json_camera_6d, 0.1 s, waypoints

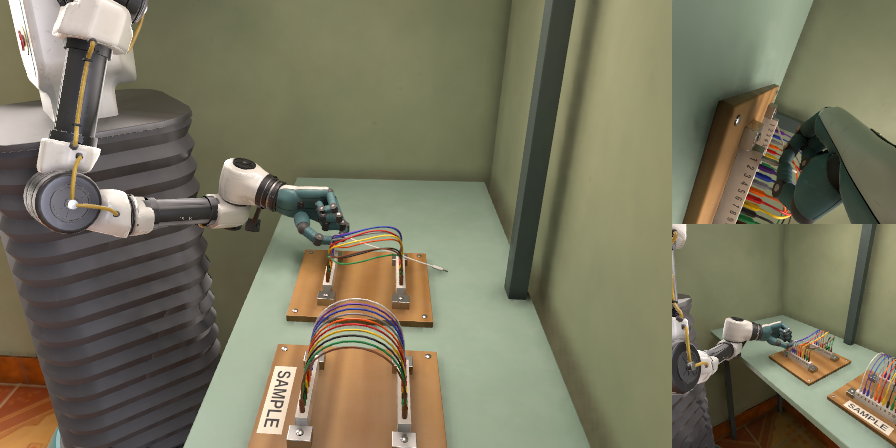R 1 34 988, 46 67 -58, 87 -23 43, 0, tips 17 41 106, 19 50 108, 6 45 63, -10 42 56, -22 41 51. Base. Camera 513, -1 -90 -44
{"arm": {"position": [0.001, 0.034, 0.988], "rotation": [-0.152, 0.708, 0.690, 0.872, -0.232, 0.430], "gripper": 0.000, "thumb": [0.017, 0.041, 0.106], "index": [0.019, 0.050, 0.108], "middle": [0.006, 0.045, 0.063], "ring": [-0.010, 0.042, 0.056], "little": [-0.022, 0.041, 0.051]}, "base": [0.000, 0.000, 0.000]}

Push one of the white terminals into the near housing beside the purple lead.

{"arm": {"position": [0.000, 0.043, 0.990], "rotation": [-0.175, 0.705, 0.687, 0.870, -0.216, 0.443], "gripper": 0.000, "thumb": [0.022, 0.062, 0.090], "index": [0.025, 0.030, 0.090], "middle": [0.006, 0.045, 0.063], "ring": [-0.010, 0.043, 0.056], "little": [-0.021, 0.041, 0.052]}, "base": [0.000, 0.000, 0.000]}
